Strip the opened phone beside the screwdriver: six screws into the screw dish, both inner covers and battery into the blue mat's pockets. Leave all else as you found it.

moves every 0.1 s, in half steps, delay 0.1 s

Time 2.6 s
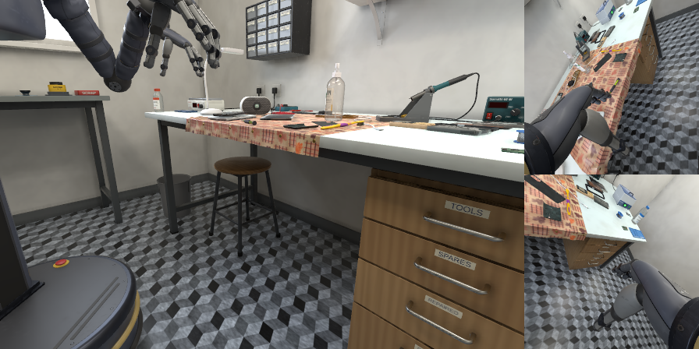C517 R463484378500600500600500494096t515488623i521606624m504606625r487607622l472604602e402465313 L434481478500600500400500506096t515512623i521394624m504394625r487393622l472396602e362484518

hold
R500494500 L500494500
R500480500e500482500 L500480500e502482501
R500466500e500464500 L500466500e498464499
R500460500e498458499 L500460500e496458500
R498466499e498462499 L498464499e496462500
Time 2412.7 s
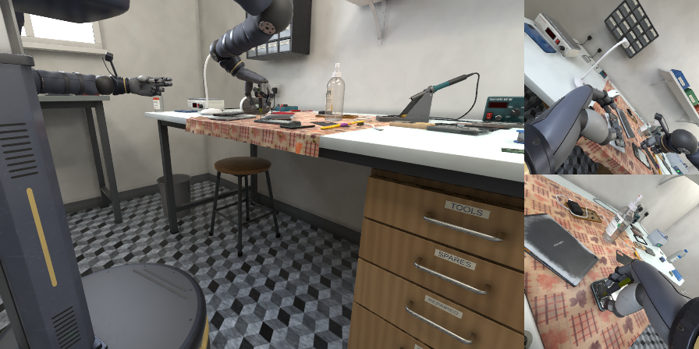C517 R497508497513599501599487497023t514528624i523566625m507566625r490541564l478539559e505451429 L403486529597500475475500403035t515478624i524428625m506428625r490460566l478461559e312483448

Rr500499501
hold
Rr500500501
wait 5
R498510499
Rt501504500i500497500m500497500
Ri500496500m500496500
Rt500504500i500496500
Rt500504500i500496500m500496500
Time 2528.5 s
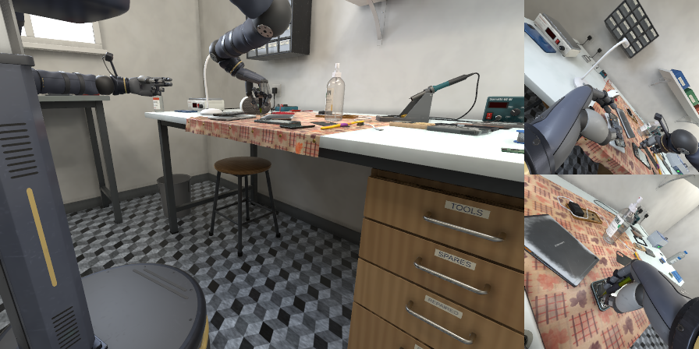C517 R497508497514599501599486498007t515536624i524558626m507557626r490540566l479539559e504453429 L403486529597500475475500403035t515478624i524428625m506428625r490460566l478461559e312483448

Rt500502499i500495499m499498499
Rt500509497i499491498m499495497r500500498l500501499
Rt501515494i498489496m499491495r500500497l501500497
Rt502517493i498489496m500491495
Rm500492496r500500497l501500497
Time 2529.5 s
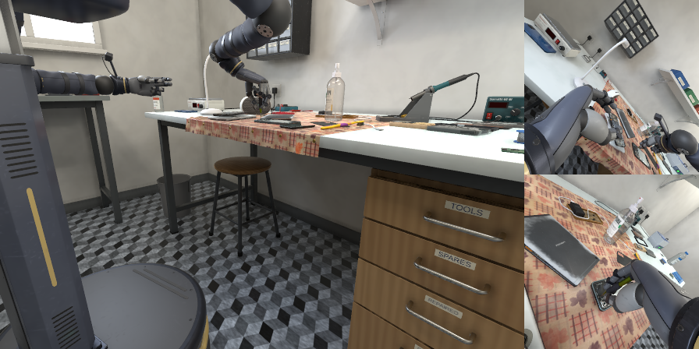C517 R497508497515599501599485500003t515538623i525556625m506555625r491540560l479539554e505453428 L403486529597500475475500403035t515478624i524428625m506428625r490460566l478461559e312483448

R502516497499480502500
R502516497499476502500
R500516496497472501500t501517494m500494497r499501498l500501499
R500516496497468501500
R502516497499466502500e527484472
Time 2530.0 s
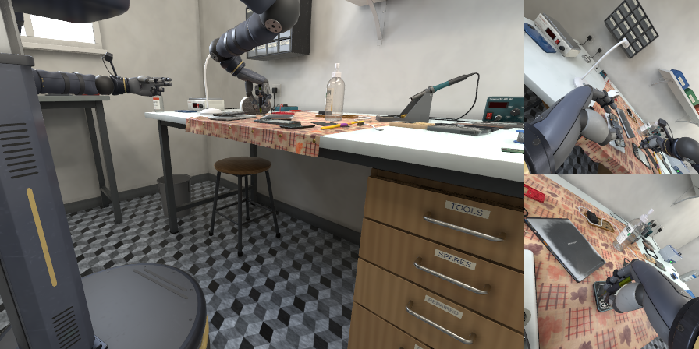C517 R496508497514599505597485522002t516538624i525556625m506554625r490542557l479541552e509452424 L403486529597500475475500403035t515478624i524428625m506428625r490460566l478461559e312483448

R503516495499462502500
R503516495497460501500r500501499l500501499
R503516495497460501500
R503516495499460502500
R503516495499460502500
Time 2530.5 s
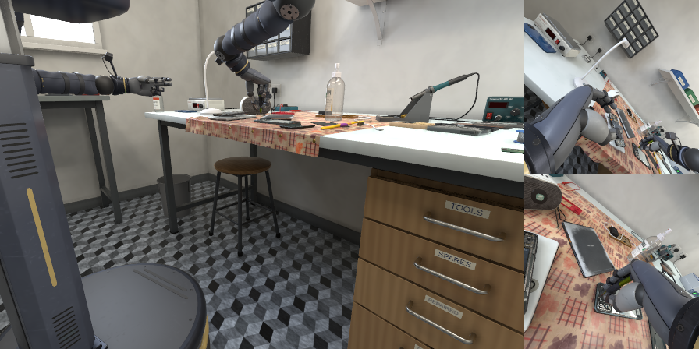C517 R497508497512599509583485554002t516538624i525556625m506554625r490543556l478542551e516447416 L403486529597500475475500403035t515478624i524428625m506428625r490460566l478461559e312483448

R503516495497460501500
R502516497497460501500e521480468
R504516498497460501500e519478470
R505516496497460501500e518480469
R503516495499460502500e517478470
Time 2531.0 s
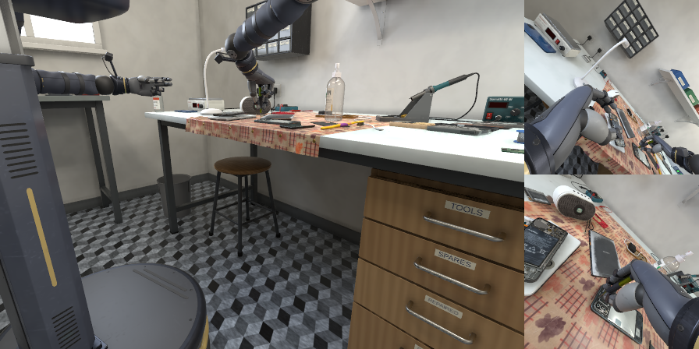C517 R497508497508599513557485581002t516538624i525556625m506554625r490543556l478542550e522442407 L403486529597500475475500403035t515478624i524428625m506428625r490460566l478461559e312483448

R505516496499460502500e514480471
R505516496497460501500i497490496
R505516496497460501500
R504516498497462501500
R504516498499468502500
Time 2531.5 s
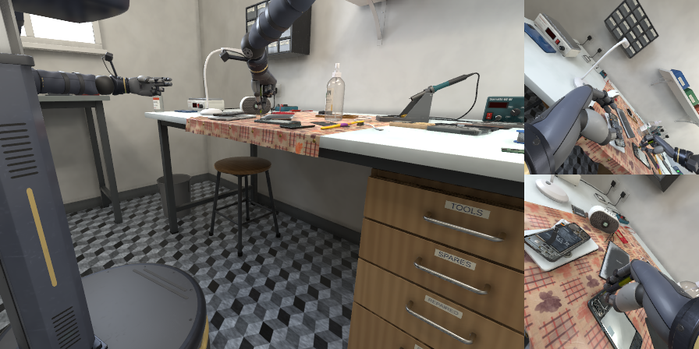C517 R497508496503599514523485596002t516538624i525556625m506554625r490543556l478542550e526435400 L403486529597500475475500403035t515478624i524428625m506428625r490460566l478461559e312483448

R505516496499472502500
R505516496497476501500
R504516498497480501500
R504516498497482501500
R502516497497486501500
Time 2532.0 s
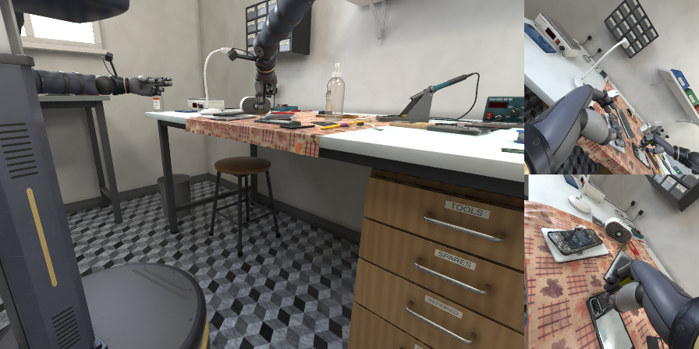C517 R498508496499599515500485599002t516538624i525556625m506554625r490543556l478542550e528429399 L403486529597500475475500403035t515478624i524428625m506428625r490460566l478461559e312483448

hold
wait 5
R501512498t500508497i498495498m500497499
R501510498498502499500t500499500i500499500m500499500
R500510500498518499500t500498500i500501500m500501500
R499510497497540501500t500498500i500503500m500503500e492540495
